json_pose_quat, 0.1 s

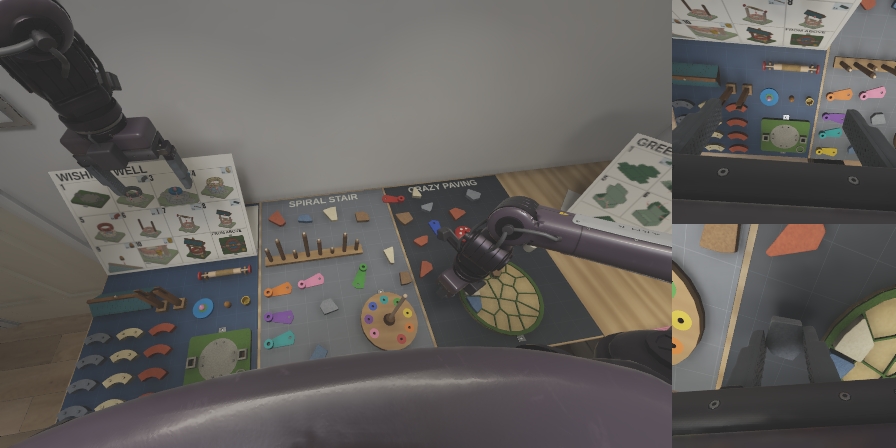R 316 -323 61, 0 0 -100, 41 -91 0, 33. L 497 279 346, 0 0 -100, 0 -100 0, 110. Base. Head -8 56. Camera 125 -10 703, 55 -8 -83, -14 -99 0
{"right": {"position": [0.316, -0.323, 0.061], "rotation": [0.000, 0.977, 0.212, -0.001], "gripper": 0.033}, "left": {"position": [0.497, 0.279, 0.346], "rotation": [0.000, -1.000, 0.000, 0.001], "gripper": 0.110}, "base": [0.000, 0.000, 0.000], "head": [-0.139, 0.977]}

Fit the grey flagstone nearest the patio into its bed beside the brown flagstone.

{"right": {"position": [0.320, -0.356, 0.064], "rotation": [0.000, 1.000, 0.031, -0.001], "gripper": 0.023}, "left": {"position": [0.497, 0.278, 0.346]}, "head": [-0.140, 0.977]}
